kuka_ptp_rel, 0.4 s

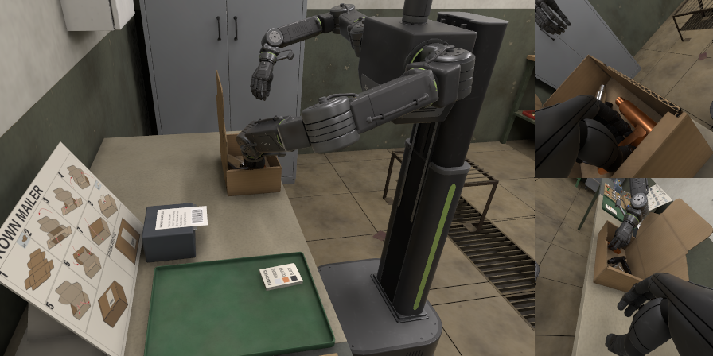R joints 68 101 -80 116 121 -54 -58, 363 -380 961, 0 1 -100, 50 86 1, 32, tips 12 17 104, 18 62 105, 4 61 105, -11 62 102, -24 63 92. L joints 80 22 -111 89 110 -36 -49, 445 -35 820, 0 -1 -100, 17 99 -1, 4, tips 13 -29 104, 19 -45 105, 4 -46 104, -9 -36 47, -18 -35 43. Torso joints 725. Base. Camera 607 941 1398, -16 -85 -51, -98 18 2

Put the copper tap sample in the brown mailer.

R: PTP_REL {A1 0.01, A2 -0.11, A3 0.04, A4 -0.10, A5 -0.02, A6 -0.07, A7 0.05}
R: GRIP(31.0)
L: PTP_REL {A1 0.07, A2 -0.03, A3 0.18, A4 -0.11, A5 0.12, A6 -0.24, A7 -0.04}
L: GRIP(5.2)
L: SET_thumb({thumb_x -5.9, thumb_y 29.5, thumb_z 13.9})
L: SET_index({index_x 1.6, index_y -15.3, index_z 6.7})
L: SET_middle({middle_x -1.6, middle_y -12.3, middle_z 6.2})
